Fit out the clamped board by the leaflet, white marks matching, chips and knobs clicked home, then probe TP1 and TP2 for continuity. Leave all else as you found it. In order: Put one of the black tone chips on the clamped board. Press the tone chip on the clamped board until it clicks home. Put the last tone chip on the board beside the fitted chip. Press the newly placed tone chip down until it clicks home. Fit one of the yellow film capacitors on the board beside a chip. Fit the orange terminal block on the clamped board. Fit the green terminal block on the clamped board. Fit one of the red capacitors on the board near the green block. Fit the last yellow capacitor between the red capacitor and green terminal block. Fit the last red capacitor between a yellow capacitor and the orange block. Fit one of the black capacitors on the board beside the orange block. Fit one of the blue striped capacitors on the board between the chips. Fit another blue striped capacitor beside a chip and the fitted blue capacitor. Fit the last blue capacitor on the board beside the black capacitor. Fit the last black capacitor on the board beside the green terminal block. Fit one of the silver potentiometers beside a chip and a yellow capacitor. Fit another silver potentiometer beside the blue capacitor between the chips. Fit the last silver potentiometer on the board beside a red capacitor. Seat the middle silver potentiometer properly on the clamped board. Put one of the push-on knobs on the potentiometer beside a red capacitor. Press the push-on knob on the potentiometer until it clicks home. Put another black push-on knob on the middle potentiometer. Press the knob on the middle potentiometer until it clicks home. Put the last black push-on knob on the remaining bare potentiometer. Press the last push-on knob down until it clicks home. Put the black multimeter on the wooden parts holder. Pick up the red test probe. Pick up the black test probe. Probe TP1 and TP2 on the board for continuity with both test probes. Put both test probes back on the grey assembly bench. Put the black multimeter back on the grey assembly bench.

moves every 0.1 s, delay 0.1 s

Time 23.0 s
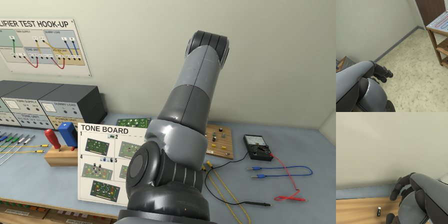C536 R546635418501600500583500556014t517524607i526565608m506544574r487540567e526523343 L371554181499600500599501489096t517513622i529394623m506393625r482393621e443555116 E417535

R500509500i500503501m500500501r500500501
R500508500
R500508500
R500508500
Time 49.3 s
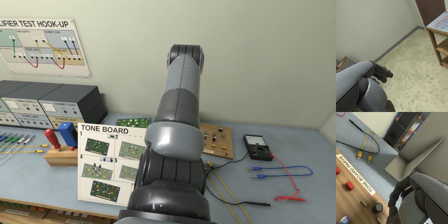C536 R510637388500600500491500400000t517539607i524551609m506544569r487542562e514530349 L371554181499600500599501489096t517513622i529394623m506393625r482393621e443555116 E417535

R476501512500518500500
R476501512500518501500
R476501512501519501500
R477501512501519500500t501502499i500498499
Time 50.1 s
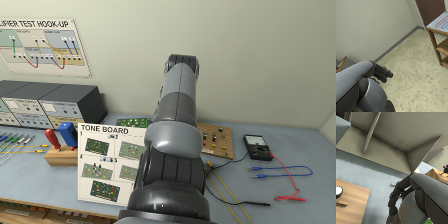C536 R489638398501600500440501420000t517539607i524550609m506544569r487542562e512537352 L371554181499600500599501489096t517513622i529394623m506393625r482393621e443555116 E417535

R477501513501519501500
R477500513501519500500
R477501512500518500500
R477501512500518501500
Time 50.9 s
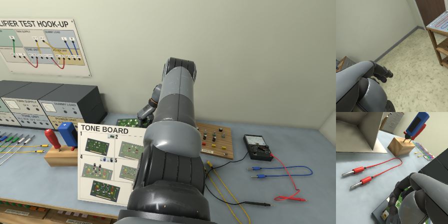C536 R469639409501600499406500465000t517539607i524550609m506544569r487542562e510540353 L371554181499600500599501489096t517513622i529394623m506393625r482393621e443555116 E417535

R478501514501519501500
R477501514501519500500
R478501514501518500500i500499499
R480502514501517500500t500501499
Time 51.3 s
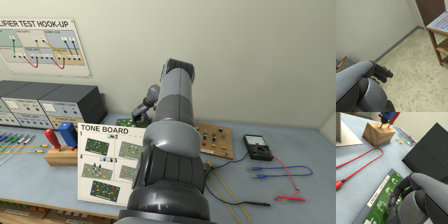C536 R459639415500600499400500492000t517539607i524550609m506544569r487542562e509542353 L371554181499600500599501489096t517513622i529394623m506393625r482393621e443555116 E417535

R483503513501515501500
R488505510501511501500
R494505506500506500500
R498503502
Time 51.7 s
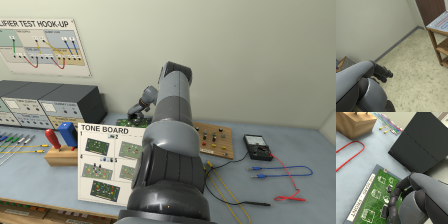C536 R452641420500600499401500512000t517539607i524551608m506544569r487542562e508544354 L371554181499600500599501489096t517513622i529394623m506393625r482393621e443555116 E417535

hold
hold
Rt501502500
R503498500t501501500
R510495501t500496500i500505500m500500502r500499501
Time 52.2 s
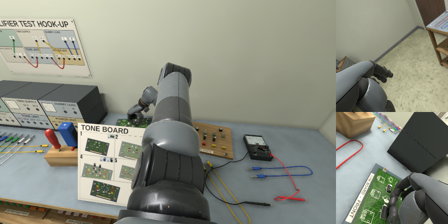C536 R452642420500600499401500513000t517539607i524551608m506544569r487542562e507545354 L371554181499600500599501489096t517513622i529394623m506393625r482393621e443555116 E417535

R520493501t500490501i501513501m500500504r500499504
R534494500500499500500t500487502i501515501m500500505r500499505
R545496499t500490501m500500504
R551498498500498500500
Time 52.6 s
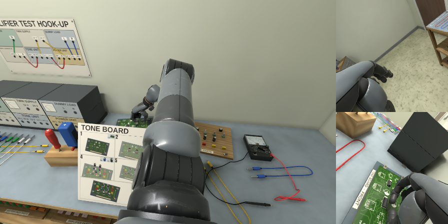C536 R461639420500600499401500512005t517531608i525561609m506544573r487540565e510541353 L371554181499600500599501489096t517513622i529394623m506393625r482393621e443555116 E417535

R552499495t500498499
R552499493499498500500
R551498491
R551499489500498500500
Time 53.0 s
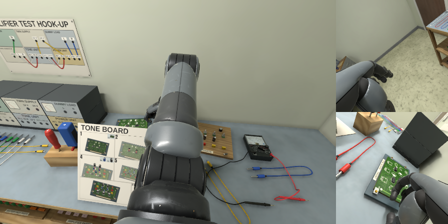C536 R483639419500600499400500510013t517526608i526566609m506544575r487540567e513536352 L371554181499600500599501489096t517513622i529394623m506393625r482393621e443555116 E417535

R551499488
R550499486499498500500
R550499484
R549500483499498499500
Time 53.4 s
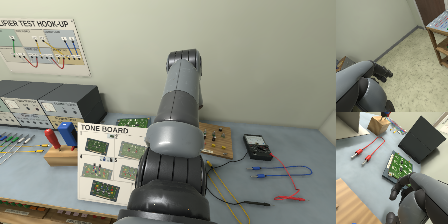C536 R505638414499600500400499507013t517526608i526566609m506544575r487540567e514534351 L371554181499600500599501489096t517513622i529394623m506393625r482393621e443555116 E417535

R548500481
R548500479500498500500
R548499478
R546500476499499500500
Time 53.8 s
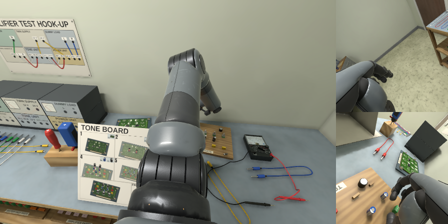C536 R526638406499600500400499505013t517526608i526566609m506544575r487540567e516535351 L371554181499600500599501489096t517513622i529394623m506393625r482393621e443555116 E417535

R545501474499499500500
R544500473
R543500471
R542501468
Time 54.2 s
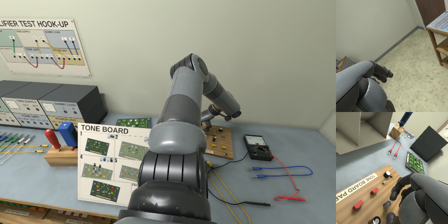C536 R546638396499600500400499504013t517526608i526566609m506544575r487540567e518539352 L371554181499600500599501489096t517513622i529394623m506393625r482393621e443555116 E417535

R539501465
R536501463499499500500
R532502461
R525503460e510503498
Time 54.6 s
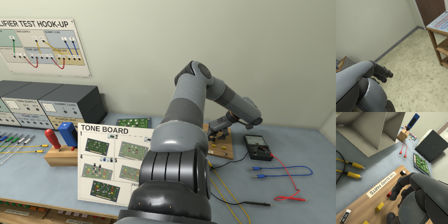C536 R563638381499600500400499503013t517526608i526566609m506544575r487540567e522545352 L371554181499600500599501489096t517513622i529394623m506393625r482393621e443555116 E417535

R516507465e508504499
R508514479e505510500
R501518493e504511500
R500510499
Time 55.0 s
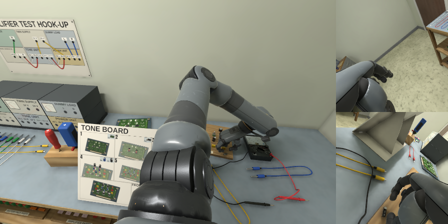C536 R571642368499600500400499503013t517526608i526566609m506544575r487540567e525548352 L371554181499600500599501489096t517513622i529394623m506393625r482393621e442555116 E417535

hold
R500500500
hold
R500501501501500500500
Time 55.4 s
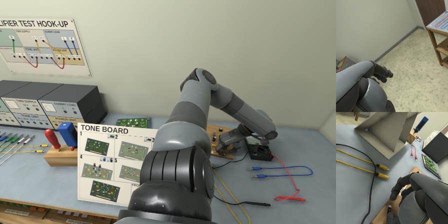C536 R571644367499600499400499503013t517526608i526566609m506544575r487540567e526549352 L371554181499600500599501489096t517513622i529394623m506393625r482393621e443555116 E417535

R499503503502498500500
R499505503502497500500
R500506502
R501506500
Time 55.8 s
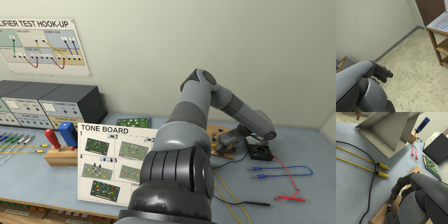C536 R571645368499600501400499501013t517526608i526566609m506544575r487540567e526550352 L371554181499600500599501489096t517513622i529394623m506393625r482393621e443555116 E417535

hold
hold
hold
Rt500504500i499495500
Rt500505500
